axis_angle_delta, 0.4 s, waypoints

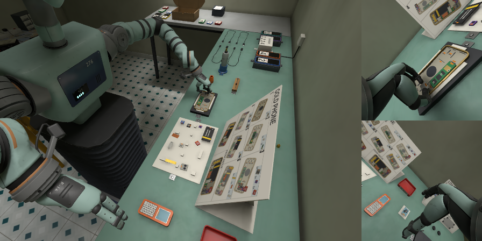R 437 -324 268, 0 0 -100, 100 0 0, 81, tips 13 -10 103, 18 89 104, 3 90 105. L 449 381 27, 0 -1 -100, -100 1 0, 7, tips 15 -24 91, 15 -51 92, 6 -37 53. Base. Camera 627 -355 629, -27 62 -74, 93 38 -2

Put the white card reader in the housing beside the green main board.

right position: 0.0 0.0 0.0; rotation: 0.91 -0.40 -0.08 0.1
left position: 0.0 -0.2 0.0; rotation: 0.69 0.13 -0.72 0.2; gripper: 0.0; thumb: 0.0 -0.6 -0.3; index: 0.1 0.5 -0.2; middle: 0.0 0.0 0.0
base: 0.0 0.1 0.0
